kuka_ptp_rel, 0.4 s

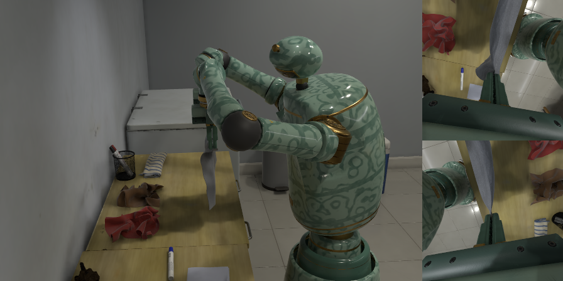R joints 133 25 -86 109 158 -119 37, 425 -67 1031, 0 0 -100, 100 -1 0, 2. L joints 125 36 -78 114 163 -131 41, 429 129 1028, -2 0 -100, -100 0 2, 2. Torso joints 185. Base. Camera 476 1404 1482, -3 -94 -33, -100 4 -3

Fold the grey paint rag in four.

R: PTP_REL {A1 -0.39, A2 0.79, A3 0.02, A4 1.84, A5 -0.66, A6 0.76, A7 0.47}
R: GRIP(0.0)
L: PTP_REL {A1 -0.54, A2 0.78, A3 0.14, A4 1.71, A5 -0.59, A6 0.71, A7 0.31}
L: GRIP(0.0)
